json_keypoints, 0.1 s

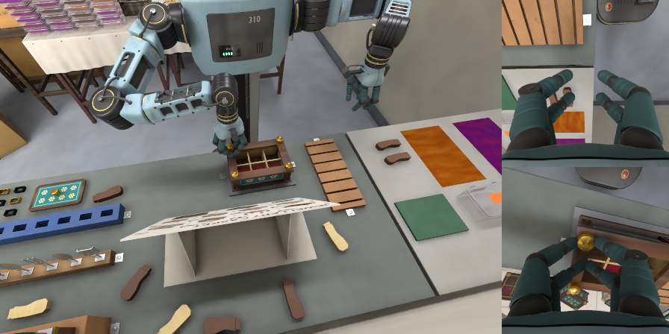R 354 -86 93, 5 0 -100, -21 98 -1, 19, tips 19 -17 131, 19 19 131, -19 7 127, -19 -7 127. L 311 342 180, 1 0 -100, -100 4 -1, 32, tips 19 24 131, 19 -25 132, -19 -23 131, -19 24 131. Base. Camera 840 -119 691, -56 11 -82, 20 98 -1
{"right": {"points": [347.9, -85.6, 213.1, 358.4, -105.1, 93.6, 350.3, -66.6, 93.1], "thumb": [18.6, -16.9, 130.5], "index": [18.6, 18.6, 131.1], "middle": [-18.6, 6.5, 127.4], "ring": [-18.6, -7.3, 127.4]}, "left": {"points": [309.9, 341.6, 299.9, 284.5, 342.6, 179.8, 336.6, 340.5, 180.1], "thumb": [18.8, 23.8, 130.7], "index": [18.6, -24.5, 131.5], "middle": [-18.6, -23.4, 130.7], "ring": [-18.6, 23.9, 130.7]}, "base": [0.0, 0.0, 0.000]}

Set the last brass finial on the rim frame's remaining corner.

{"right": {"points": [346.3, -93.8, 213.8, 347.7, -108.3, 94.0, 356.8, -85.8, 93.9], "thumb": [18.7, -7.6, 127.7], "index": [22.6, 3.4, 125.2], "middle": [-18.6, 5.2, 126.9], "ring": [-18.6, -5.5, 126.7]}, "left": {"points": [309.7, 341.4, 300.0, 284.1, 342.5, 179.9, 336.6, 340.4, 180.2], "index": [18.6, -24.7, 131.5], "middle": [-18.6, -23.3, 130.7], "ring": [-18.6, 23.5, 130.8]}, "base": [0.2, -0.1, 0.000]}
